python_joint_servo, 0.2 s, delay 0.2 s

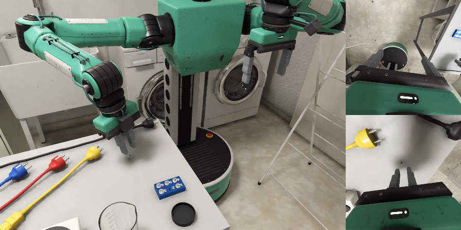R joints -42 101 41 108 104 -77 -2, 507 -469 51, 9 16 -98, -45 89 11, 20. L joints 103 2 -75 75 -81 108 -104, 571 -91 227, 0 0 -100, 0 -100 0, 110. Torso joints 518. Camera 1022 -559 507, -75 33 -57, 40 92 0
right.servo_j([-0.736, 1.770, 0.707, 1.885, 1.807, -1.340, -0.040])
right.gripper.move(0.020)
left.servo_j([1.795, 0.039, -1.317, 1.304, -1.417, 1.878, -1.824])
left.gripper.move(0.110)
torso.move(0.518)

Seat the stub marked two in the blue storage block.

right.servo_j([-0.731, 1.717, 0.699, 1.945, 1.693, -1.339, -0.224])
left.servo_j([1.796, 0.039, -1.316, 1.303, -1.416, 1.879, -1.825])
